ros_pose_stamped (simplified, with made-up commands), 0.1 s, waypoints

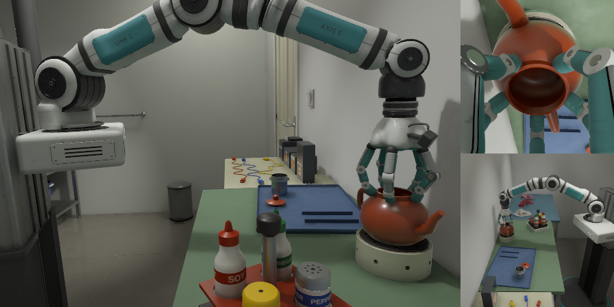R 676 -352 156, 0 0 -100, -26 97 0, 63, tips 0 -40 146, 37 -12 146, 23 32 146, -23 32 146, -38 -13 146. Base. Camera 182 -820 348, 30 94 -17, 95 -31 -4
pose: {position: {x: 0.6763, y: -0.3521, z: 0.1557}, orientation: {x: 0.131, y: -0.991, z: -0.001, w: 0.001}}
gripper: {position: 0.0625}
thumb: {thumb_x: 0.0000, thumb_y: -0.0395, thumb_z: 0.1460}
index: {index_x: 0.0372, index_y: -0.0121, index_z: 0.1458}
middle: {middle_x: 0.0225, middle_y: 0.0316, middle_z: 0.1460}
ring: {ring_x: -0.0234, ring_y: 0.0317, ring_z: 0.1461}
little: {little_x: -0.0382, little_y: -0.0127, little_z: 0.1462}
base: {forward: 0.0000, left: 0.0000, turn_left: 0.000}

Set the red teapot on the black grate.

pose: {position: {x: 0.6761, y: -0.3526, z: 0.1557}, orientation: {x: 0.133, y: -0.991, z: -0.004, w: -0.001}}
gripper: {position: 0.0483}
thumb: {thumb_x: 0.0000, thumb_y: -0.0340, thumb_z: 0.1445}
index: {index_x: 0.0292, index_y: -0.0101, index_z: 0.1433}
middle: {middle_x: 0.0180, middle_y: 0.0251, middle_z: 0.1435}
ring: {ring_x: -0.0189, ring_y: 0.0242, ring_z: 0.1435}
little: {little_x: -0.0297, little_y: -0.0097, little_z: 0.1437}
base: {forward: 0.0007, left: -0.0007, turn_left: 0.000}
